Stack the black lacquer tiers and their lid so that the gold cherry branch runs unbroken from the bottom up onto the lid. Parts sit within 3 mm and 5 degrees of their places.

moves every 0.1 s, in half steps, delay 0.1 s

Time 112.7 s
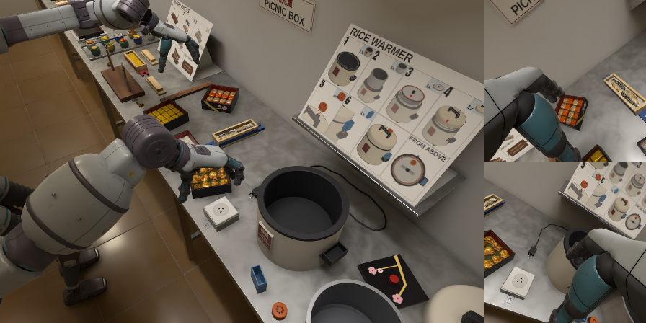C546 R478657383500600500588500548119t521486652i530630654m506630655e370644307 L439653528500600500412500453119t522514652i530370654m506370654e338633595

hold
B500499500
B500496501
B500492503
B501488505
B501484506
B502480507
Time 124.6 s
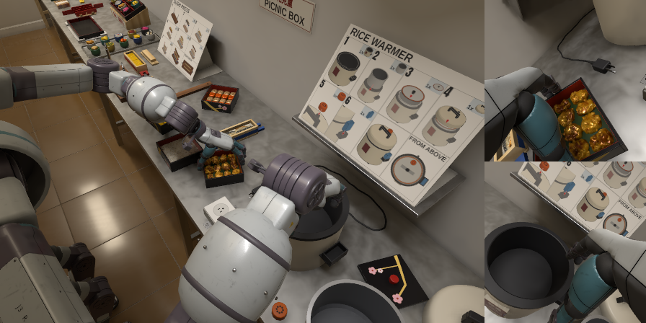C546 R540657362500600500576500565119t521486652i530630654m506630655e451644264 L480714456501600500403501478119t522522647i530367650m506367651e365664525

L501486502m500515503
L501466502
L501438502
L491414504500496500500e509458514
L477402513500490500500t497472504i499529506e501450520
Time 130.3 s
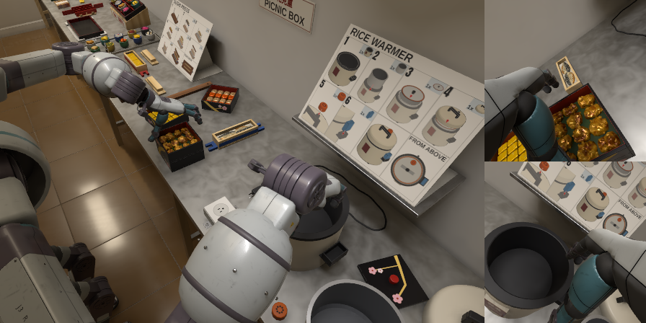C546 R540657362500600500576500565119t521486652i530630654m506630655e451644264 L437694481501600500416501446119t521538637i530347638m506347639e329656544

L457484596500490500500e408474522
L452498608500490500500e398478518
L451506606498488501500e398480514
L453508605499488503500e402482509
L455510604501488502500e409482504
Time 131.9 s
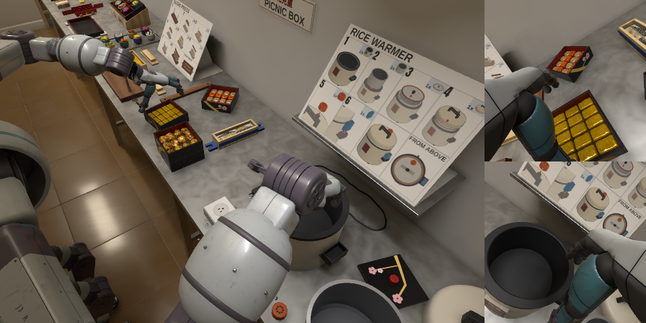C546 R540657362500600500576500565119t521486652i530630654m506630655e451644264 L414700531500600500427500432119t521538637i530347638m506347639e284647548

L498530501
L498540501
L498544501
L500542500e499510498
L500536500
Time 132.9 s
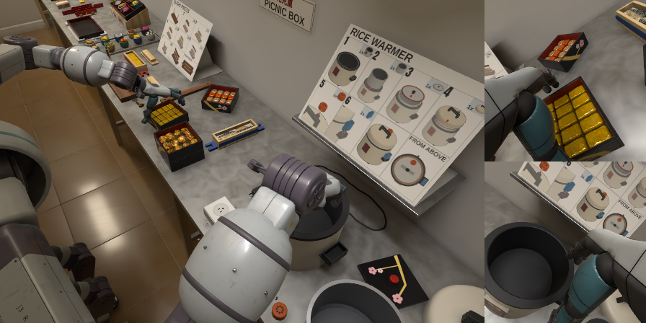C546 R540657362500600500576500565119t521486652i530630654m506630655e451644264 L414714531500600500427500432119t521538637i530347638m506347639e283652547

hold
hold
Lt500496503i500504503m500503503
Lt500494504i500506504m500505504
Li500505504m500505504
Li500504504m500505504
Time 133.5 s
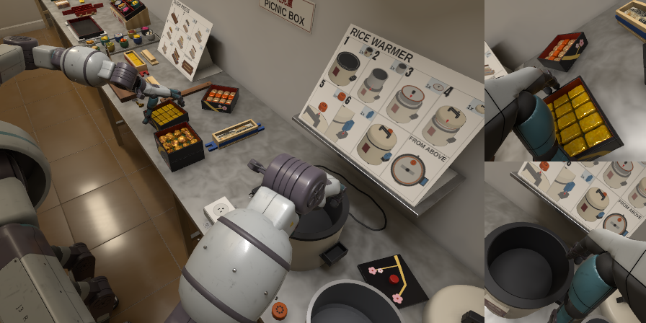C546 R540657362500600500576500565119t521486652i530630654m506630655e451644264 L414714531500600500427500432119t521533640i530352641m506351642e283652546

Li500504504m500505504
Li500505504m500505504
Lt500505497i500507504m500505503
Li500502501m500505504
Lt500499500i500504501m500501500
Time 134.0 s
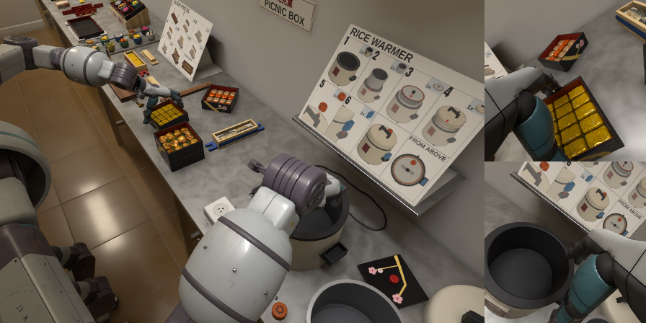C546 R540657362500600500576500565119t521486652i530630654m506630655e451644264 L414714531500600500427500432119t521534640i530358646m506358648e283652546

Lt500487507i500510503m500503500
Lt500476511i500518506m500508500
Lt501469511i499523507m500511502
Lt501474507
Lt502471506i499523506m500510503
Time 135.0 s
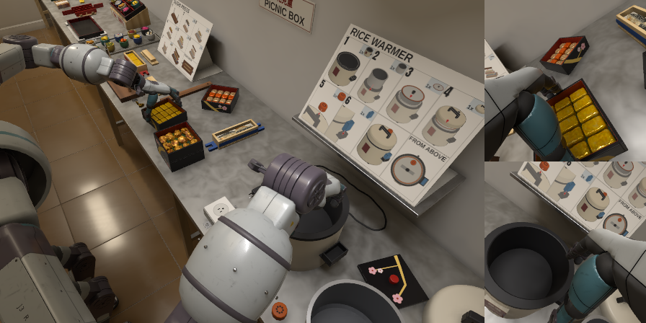C546 R540657362500600500576500565119t521486652i530630654m506630655e451644264 L414709531500600500427500432119t523520648i530365650m506366651e283651547

L517394465500508500500e528462511
L528404442500510500500e548472512
L538424422498512501500e570486511
L548442406498512501500t498470505e588496508
L552458400500512500500e599502503
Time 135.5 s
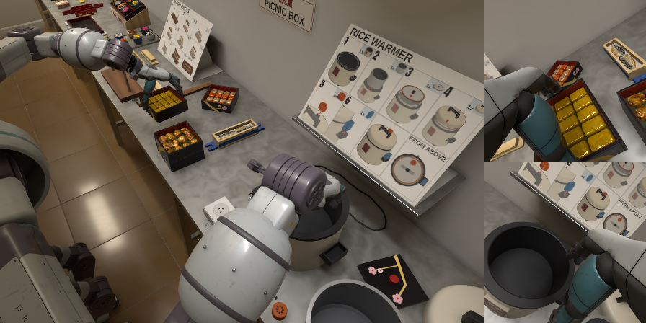C546 R540657362500600500576500565119t521486652i530630654m506630655e451644264 L420686518500600500422500438119t523520648i530364650m506365651e292644549

L551474393500512500500e605510496
L550482396500512500500e605510492
L546488402500510500500e599508490
L538498417500508500500t497472504i499529507m501513502e586512485
L529504440e563510487
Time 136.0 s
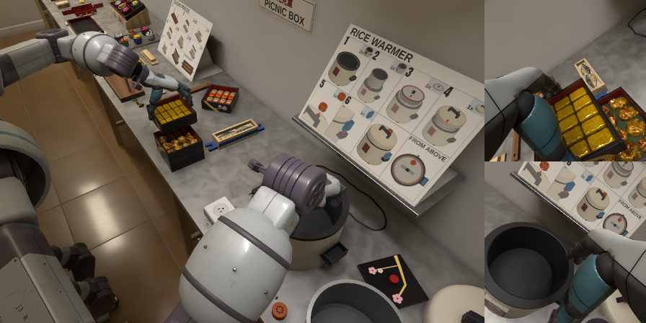C546 R540657362500600500576500565119t521486652i530630654m506630655e451644264 L433681492500600500416500445119t523519649i530363650m506364651e318646549

L517510465
L507510483
hold
hold
hold
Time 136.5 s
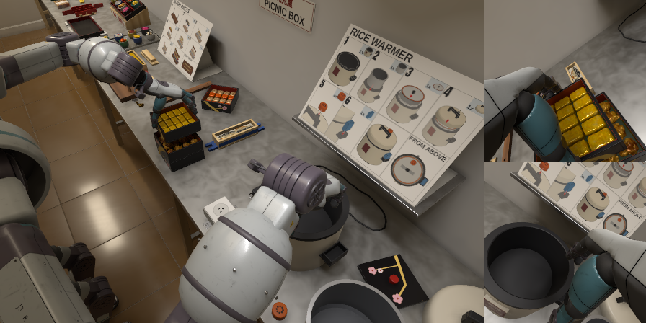C546 R540657362500600500576500565119t521486652i530630654m506630655e451644264 L436683486500600500416501446119t523518649i530362650m506363651e327648546

Lt496473504i499531507m500515502
L501498497
L501500493
L504500485498502501500
L507502477
L509506473498500501500
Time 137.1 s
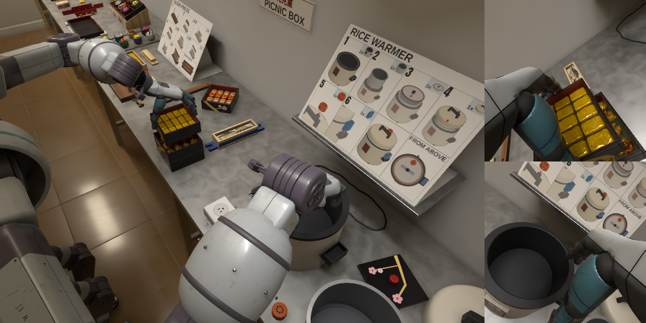C546 R540657362500600500576500565119t521486652i530630654m506630655e451644264 L437684484500600499415500447119t521518649i531363650m506364651e328649546

L509512473499500503500
L507516481t498474504i499531507
L502518490498500501500
L499520498
L498516501
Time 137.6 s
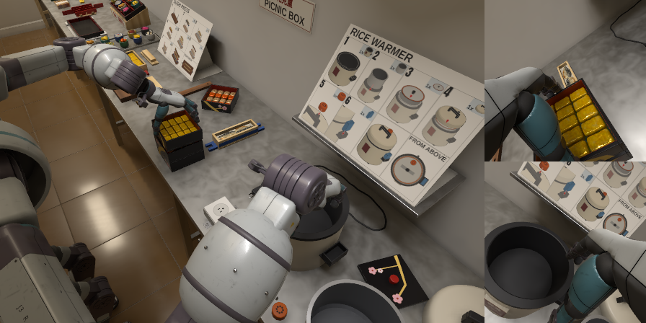C546 R540657362500600500576500565119t521486652i530630654m506630655e451644264 L438688479499600498415498447119t521519649i531363650m506364651e333652544

L500512500
L500508500
L501510502
hold
hold
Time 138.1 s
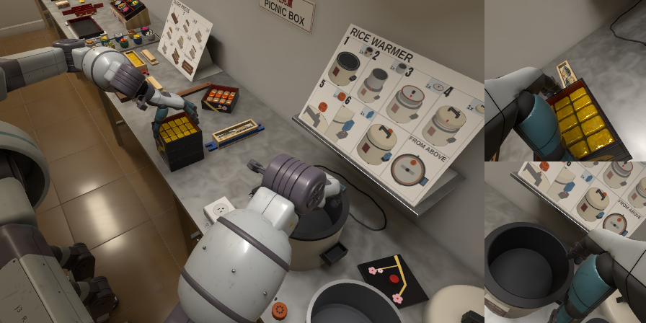C546 R539657361500600500576500565119t521486652i530630654m506630655e451644264 L438689478500600499415500447119t521519649i530363650m506364651e332653544

hold
Lt505484503i499519505m500508501
Lt500497501i500503501m500501500
Lt499500500i500499500m500499500
Lt497501499m500499500
Li500500499m500499499
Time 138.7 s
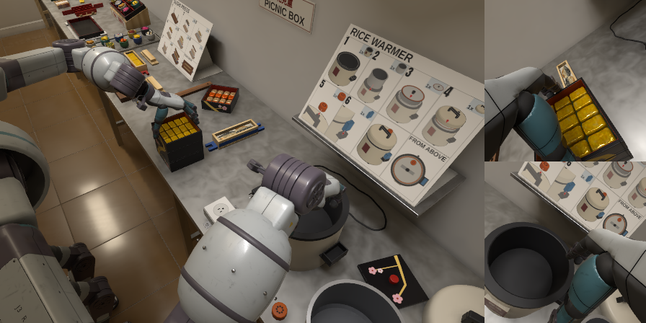C546 R539657362500600500576500565119t521486652i530630654m506630655e451644264 L438690478500600499415499447119t524521648i530361649m506363650e332654544

Lt499499499i500500499
Lt497502498i500496497m500496497
Lt502507495i500493495m500492495
Lt502511492i500491493m500489492
Lt499513491i500490492m500489491
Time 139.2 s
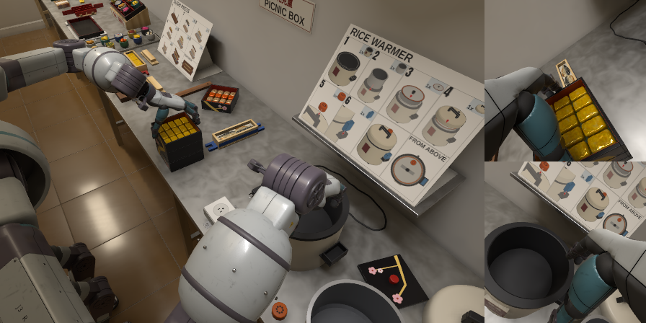C546 R540657362500600500576500565119t521486652i530630654m506630655e451644264 L438690479499600498415499447119t522526645i530358646m506359647e332654544

Lt498508495
Lt498506496i499496497
L500498500t500500499
L500486500m500499500e504486503
L501472502e506478504
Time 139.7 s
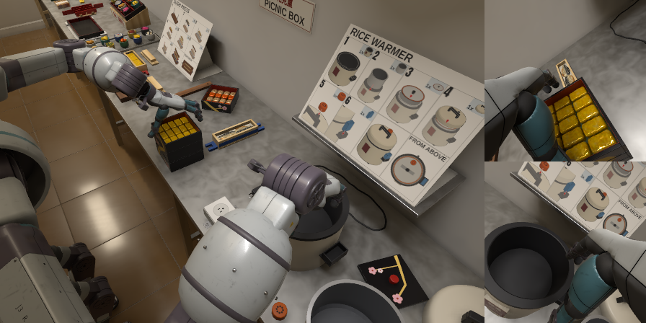C546 R540657362500600500576500565119t521486652i530630654m506630655e451644264 L438690479499600498415498447119t522538637i530348638m506348638e332654544

L507452514e505468506
L514442533500498500500
L525454566500490500500
L538478593500480500500
L543500608500474500500e493490503
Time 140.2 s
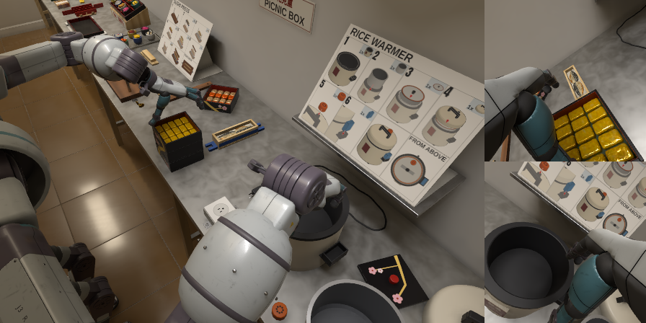C546 R540657362500600500576500565119t521486652i530630654m506630655e451644264 L441679486499600498417498444119t522537637i530348638m506347638e332647546

L547506611502472499500e499490503
L544510610502470499500e504494500
L544512610502470499500e510500497
L544512610504470498500e515500495
L546512609504470498500e522498494
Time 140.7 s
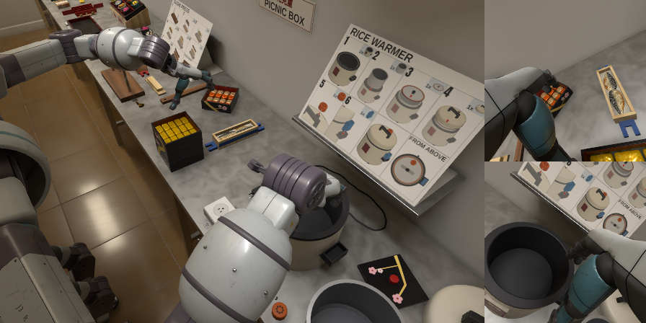C546 R540657362500600500576500565119t521486652i530630654m506630655e451644264 L452681513499600498433497426119t522537637i530348638m506347638e332645546

L546514609504470498500e528498493
L546516609504470498500e531498492
L545518607504470498500e537500489
L544522605504470498500e540500485
L541534603504470498500e545506483
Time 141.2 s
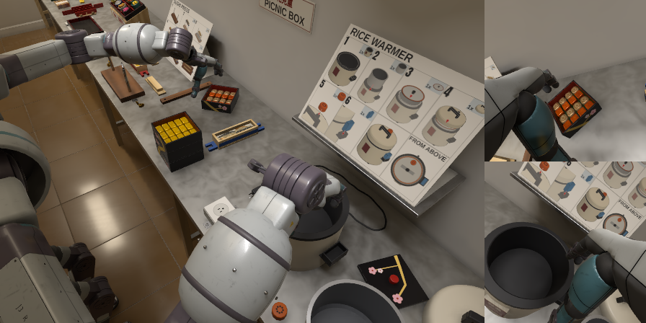C546 R540657362500600500576500565119t521486652i530630654m506630655e451644264 L464684541499600499455498411119t522537637i530348638m506347638e339645544

L540542596504472498500e544510481
L531554574504480498500e538516482
L523556551504488498500e524518486
L511546528
L503534512
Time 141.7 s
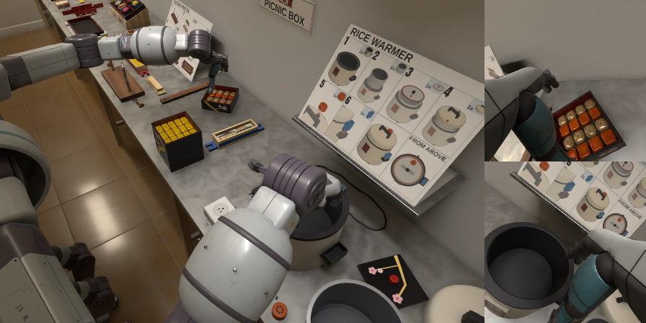C546 R540657362500600500576500565119t521486652i530630654m506630655e451644264 L472695563499600499474499404119t522537637i530348638m506347638e349647540

L503516501502500499500
hold
hold
hold
L500508500
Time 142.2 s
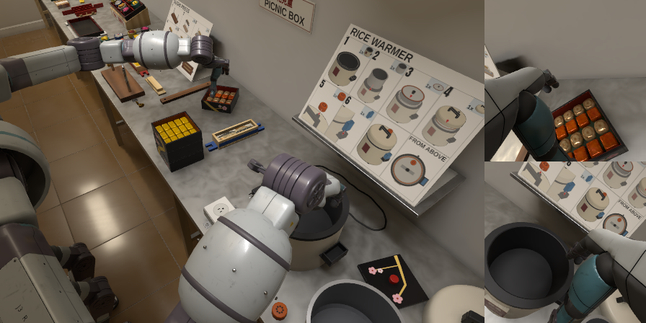C546 R540657362500600500576500565119t521486652i530630654m506630655e451644264 L473700564500600500474500403119t522537637i530348638m506347638e350649539

L500516500
L500532500
L500542500
L500546500502500499500
L502540499
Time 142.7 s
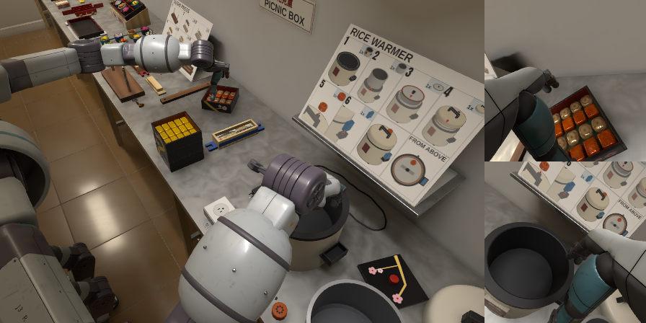C546 R540657362500600500576500565119t521486652i530630654m506630655e451644264 L473705564499600500474499403119t522537637i530348638m506347638e350652538

L499536498
L499530498e499508498
L501520502
L501512502
hold
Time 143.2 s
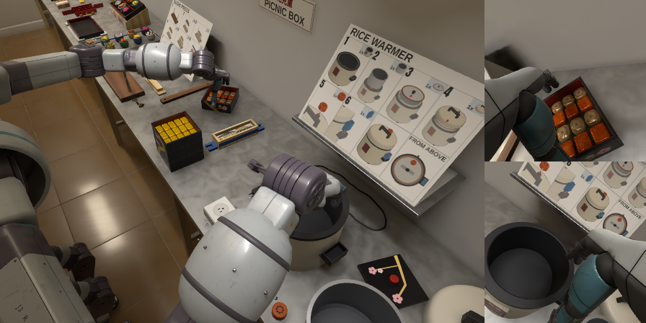C546 R540657362500600500576500565119t521486652i530630654m506630655e451644264 L473714564500600501474501403119t522537637i530348638m506347638e350655537

L498502501
hold
hold
Lt500499502i500503502m500502502
Lt500495504i500506505m500505504
Lm500505504
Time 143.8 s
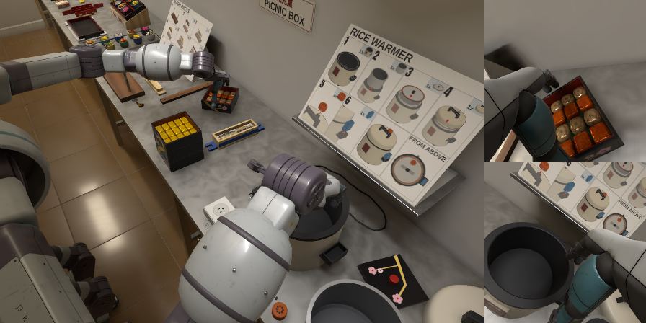C546 R540657362500600500576500565119t521486652i530630654m506630655e451644264 L473715564500600501474501403119t522537637i530348638m506347639e350656537

Lt500496502i500506504m500505504
Li500506504m500505504
Li500505504m500505504
Lt500502500i501500500m500505504
Lt500505497i500499499m500505504
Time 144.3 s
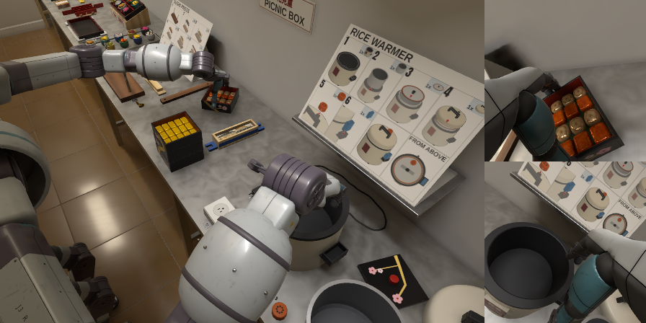C546 R540657362500600500576500565119t521486652i530630654m506630655e451644264 L473714564500600501474501403119t522531641i530356645m506356646e349656537

Lm500506504
Lt500496502i500504502m500502500
Lt500485508i500511505m500505500
Lt500474511i500519506m500509500
Lt501468510i499522506m500512501
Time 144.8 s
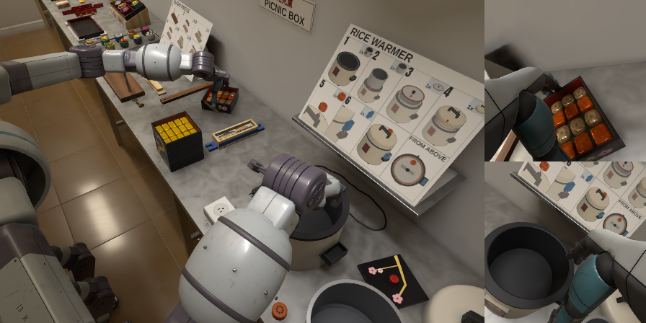C546 R540657362500600500576500565119t521486652i530630654m506630655e451644264 L473715564500600501474501403119t522530643i530360646m506360649e349656537

Lt501473507i499519505
L500498500t501472506i499522506m500512503
L500488500t501472506i500523507
L500472500t500471505i500524507m500513504
L502446499t499471505
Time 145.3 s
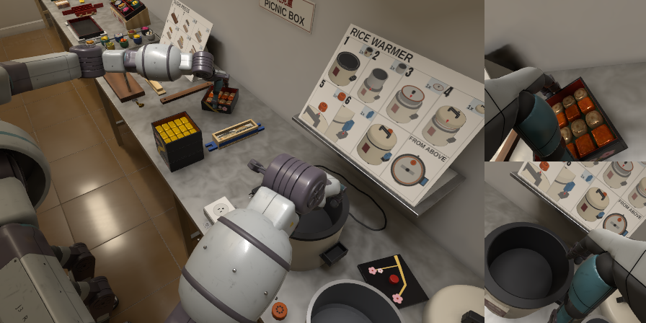C546 R540657362500600500576500565119t521486652i530630654m506630655e451644264 L473714564500600501474501403119t523520648i530365649m506365650e349656537

L499422494500502500500
L492404479500508500500e488458517
L483402464498514501500e475458521
L474408446498522501500t498472505e465462524
L466424430498526501500e458472523
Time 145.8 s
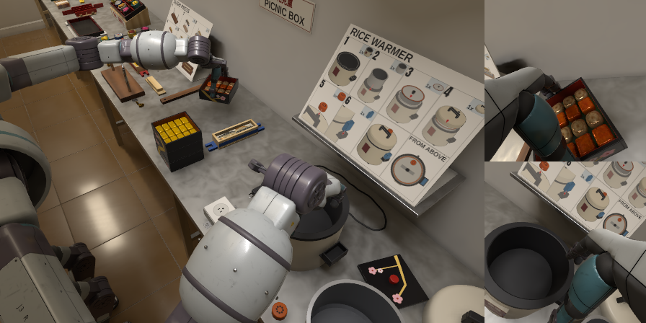C546 R540657362500600500576500565119t521486652i530630654m506630655e451644264 L472696560500600501469501405119t523519648i530363649m506364651e347648540

L460438417500528500500e457480521
L457450410498528501500e457486516
L454462405498528501500t497472504e460490515
L455466402498526501500e466490512
L454474400499526503500e469494510
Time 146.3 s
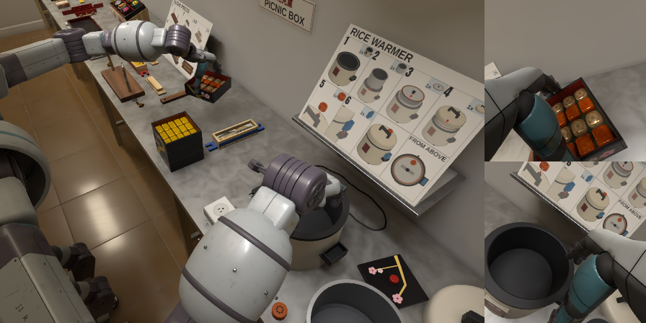C546 R540656362500600500576500565119t521486652i530630654m506630655e451644264 L462681540501600501448501415119t523518649i530363649m506364651e336643545

L455472402498528501500e472496507
L455472402498528501500t497474504i499527507m501515502e477494507
L454474400496528502500e481492507
L454476400497528504500e487494504
L454474400498528501500e490492503
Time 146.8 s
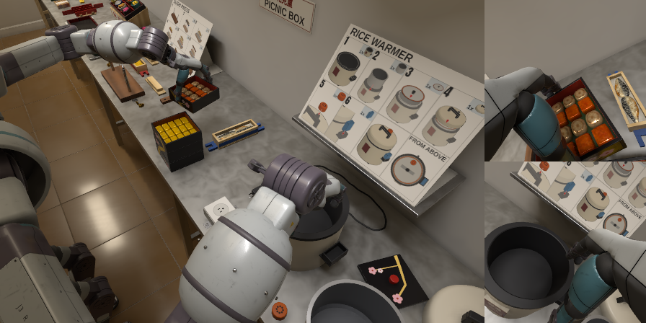C546 R540657362500600500576500565119t521486652i530630654m506630655e451644264 L450674515501600501429501429119t522518649i530362649m506363651e329642548

L456478404498526501500e495492503
L456484408498522501500t496475503i499529506e499496503
L464490420498516501500e508500498
L471496434498510501500e512502497
L482504458e513504494
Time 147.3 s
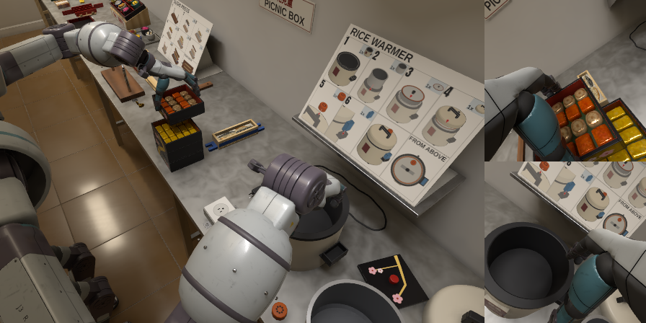C546 R540657362500600500576500565119t521486652i530630654m506630655e451644264 L439670492501600501416502445119t522518649i530363649m507363651e328641548

L489510477e507506497
L496508491e504504498
Le502502499
hold
hold
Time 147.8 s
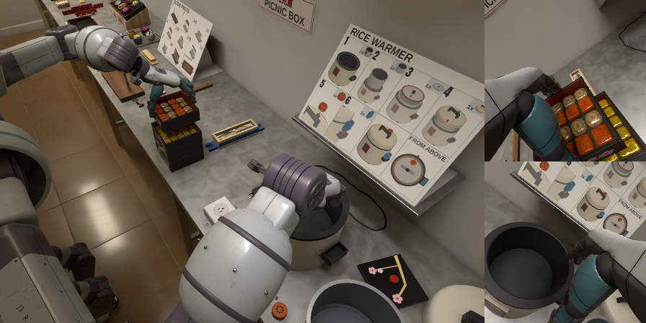C546 R540657362500600500576500565119t521486652i530630654m506630655e451644264 L436671486501600500415501447119t522518649i530362649m507363651e329642547

L501498493
L500500487
L503502479
L502504472
L503506470499502498500t498476503i499529507m500516502
